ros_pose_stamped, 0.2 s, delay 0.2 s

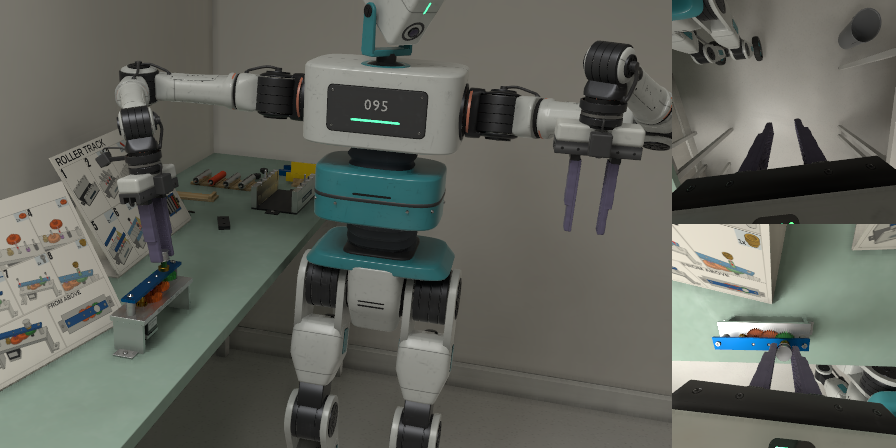R 361 -369 141, 2 17 -98, -99 13 0, 27. L 405 406 318, -1 0 -100, -4 100 0, 40. Base. Camera 1656 297 719, -92 -22 -33, -25 97 4
right_pose: {position: {x: 0.3614, y: -0.3694, z: 0.1406}, orientation: {x: -0.658, y: 0.748, z: 0.058, w: 0.065}}
right_gripper: {position: 0.0266}
left_pose: {position: {x: 0.4047, y: 0.4055, z: 0.3178}, orientation: {x: 0.022, y: -1.000, z: -0.001, w: 0.004}}
left_gripper: {position: 0.0396}
base: {forward: 0.0000, left: 0.0000, turn_left: 0.000}

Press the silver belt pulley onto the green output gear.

right_pose: {position: {x: 0.3617, y: -0.3650, z: 0.1386}, orientation: {x: -0.658, y: 0.748, z: 0.058, w: 0.065}}
right_gripper: {position: 0.0000}
left_pose: {position: {x: 0.4046, y: 0.4057, z: 0.3177}, orientation: {x: 0.022, y: -1.000, z: -0.001, w: 0.004}}
base: {forward: -0.0002, left: 0.0000, turn_left: 0.000}
